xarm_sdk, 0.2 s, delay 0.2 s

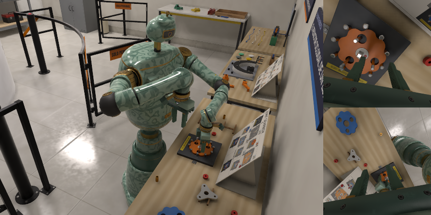R 402 -253 348, 1 0 -100, -100 6 -1, 42. L 423 -31 70, -1 -1 -100, 57 -82 0, 54. Base. Camera 877 -963 968, -53 65 -54, 76 65 4
right.set_servo_cartesian([402.5, -253.2, 347.7, -179.5, -0.1, -93.3])
right.set_gripper_position(321)
left.set_servo_cartesian([423.2, -31.1, 69.9, 180.0, 0.9, 35.1])
left.set_gripper_position(420)
base.move(0.0, 0.0, 0.0)

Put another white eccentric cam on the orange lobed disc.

right.set_servo_cartesian([402.5, -253.1, 347.8, -179.4, -0.1, -93.3])
left.set_servo_cartesian([438.6, 17.6, 148.3, 180.3, 0.0, 39.3])
